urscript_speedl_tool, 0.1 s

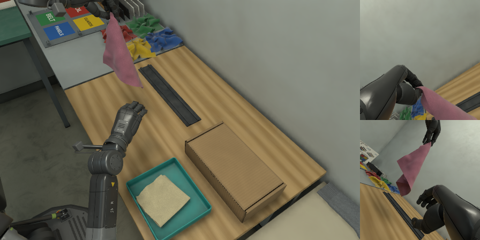R -156 688 606, 20 67 72, 18 -74 64, 35, tips 15 22 124, 21 72 126, 4 72 126, -13 73 122, -27 75 109. L -203 431 781, 40 88 26, -74 48 -47, 0, tips 10 -50 120, 18 -55 126, 4 -57 126, -13 -48 122, -27 -51 109. Base. Camera 841, 0 76 65, 100 0 0

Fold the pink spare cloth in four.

speedl(in_tool([-0.004, 0.000, 0.004, 0.00, 0.00, 0.00]), a=5) # right
rq_move(162) # right
set_thumb([0.000, 0.000, 0.000]) # right
set_index([0.000, 0.000, 0.000]) # right
set_middle([0.000, 0.000, 0.000]) # right
set_ring([0.000, 0.000, 0.000]) # right
set_little([0.000, 0.000, 0.000]) # right
speedl(in_tool([0.001, -0.004, 0.005, 0.00, 0.00, 0.00]), a=5) # left
rq_move(255) # left
set_thumb([0.000, 0.000, 0.000]) # left
set_index([0.000, 0.000, 0.000]) # left
set_middle([0.000, 0.000, 0.000]) # left
set_ring([0.000, 0.000, 0.000]) # left
set_little([0.000, 0.000, 0.000]) # left
set_base([0.000, 0.000, 0.00])
